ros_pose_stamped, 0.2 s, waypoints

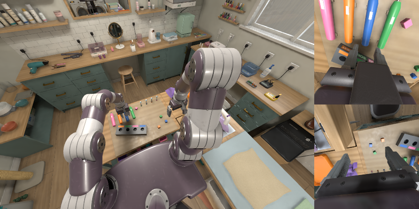R 289 -298 277, 0 0 -100, 0 100 0, 94. L 523 21 96, -1 -1 -100, 0 -100 1, 44. Base. Camera 9 -32 864, 53 -25 -81, -42 -91 0
right_pose: {position: {x: 0.2886, y: -0.2975, z: 0.2775}, orientation: {x: 0.000, y: -1.000, z: -0.001, w: 0.000}}
right_gripper: {position: 0.0940}
left_pose: {position: {x: 0.5232, y: 0.0210, z: 0.0959}, orientation: {x: 1.000, y: 0.000, z: -0.003, w: 0.003}}
left_gripper: {position: 0.0445}
base: {forward: 0.0000, left: 0.0000, turn_left: 0.000}

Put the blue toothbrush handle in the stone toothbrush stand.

right_pose: {position: {x: 0.2887, y: -0.2976, z: 0.2773}, orientation: {x: 0.000, y: -1.000, z: 0.000, w: 0.001}}
left_pose: {position: {x: 0.5475, y: 0.0273, z: 0.0767}, orientation: {x: 1.000, y: 0.000, z: 0.003, w: 0.000}}
base: {forward: -0.0001, left: 0.0002, turn_left: 0.000}
